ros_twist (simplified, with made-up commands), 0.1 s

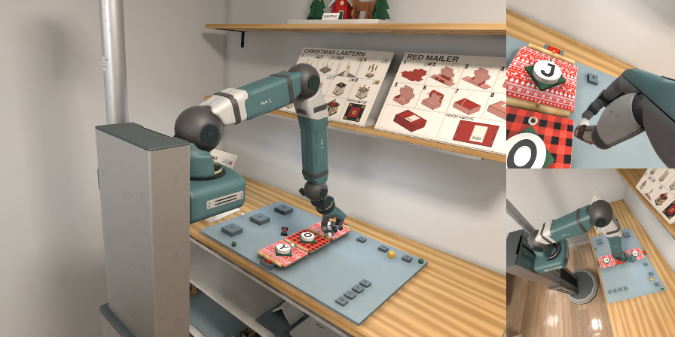R 606 -64 959, 8 17 -98, 92 -39 1, 3, tips 15 33 124, 16 59 126, 7 44 68. Base. Camera -484 -718 1582, 68 66 -30, 71 -70 5

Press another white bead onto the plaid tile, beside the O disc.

twist: {linear: {x: 0.006, y: -0.078, z: 0.005}, angular: {x: -0.64, y: 0.21, z: 0.81}}
gripper: {position: 0.000}
thumb: {thumb_x: 0.000, thumb_y: 0.000, thumb_z: 0.000}
index: {index_x: 0.000, index_y: 0.000, index_z: 0.000}
middle: {middle_x: 0.000, middle_y: 0.000, middle_z: 0.000}
cmd_vel: {linear: {x: 0.000, y: 0.000}, angular: {z: 0.00}}
